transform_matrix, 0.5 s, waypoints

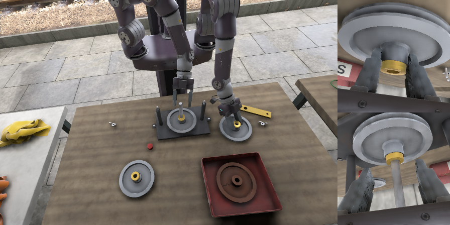R 362 15 99, 63 -16 -76, 25 97 0, 62. L 473 257 30, 56 30 -77, -47 88 0, 37. Base. Camera 855 -45 716, -59 -1 -81, 9 99 -8
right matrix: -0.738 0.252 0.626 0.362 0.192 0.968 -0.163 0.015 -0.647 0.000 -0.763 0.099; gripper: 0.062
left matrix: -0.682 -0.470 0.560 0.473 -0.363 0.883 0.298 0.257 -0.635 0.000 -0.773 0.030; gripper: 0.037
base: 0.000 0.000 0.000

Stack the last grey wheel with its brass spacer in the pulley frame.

right matrix: -0.708 0.362 0.606 0.380 0.273 0.932 -0.238 -0.009 -0.651 -0.003 -0.759 0.194
left matrix: -0.688 -0.454 0.566 0.472 -0.349 0.891 0.290 0.251 -0.636 0.002 -0.772 0.101; gripper: 0.001
